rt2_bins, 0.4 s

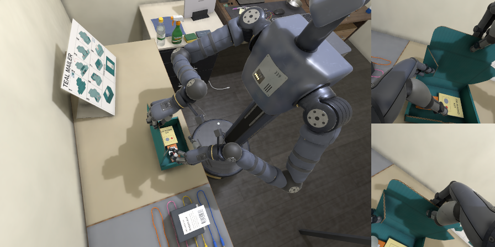R 568 -28 1075, 23 -2 -97, 97 -8 23, 0, tips 15 38 124, 22 50 125, 4 51 124, -13 50 122, -28 51 109. L 491 59 984, 21 -76 -61, -96 -27 0, 90, tips 15 7 125, 21 -94 128, 4 -101 125, -12 -101 122, -27 -101 104. Base. Camera 669 267 1747, -28 -35 -90, -90 42 12

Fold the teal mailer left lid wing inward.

0 128 128 128 128 128 128 255 128 128 128 128 127 128 128 128 128 128 128 128 128 128 128 146 111 128 121 126 156 4 128 128 128 129 124 126 128 128 128 128 128 128 128 128 128 128 128 128
